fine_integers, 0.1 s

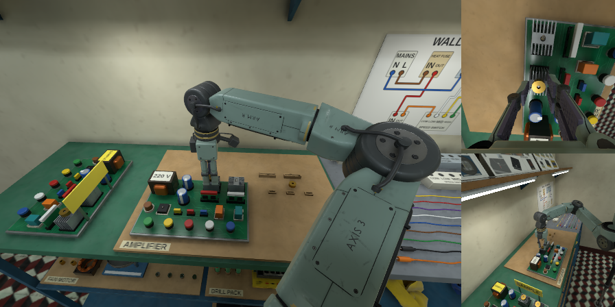R 661 96 89, 0 0 -100, -100 -9 0, 34. Base. Head 4 38. Camera 242 6 505, 79 5 -62, 7 -100 0
66062,9650,8910,23191,-21168,22,3358,0,0,0,683,6630

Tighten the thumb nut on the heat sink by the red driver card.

66065,9638,8966,23658,-20648,28,3358,4,-5,-1,681,6630
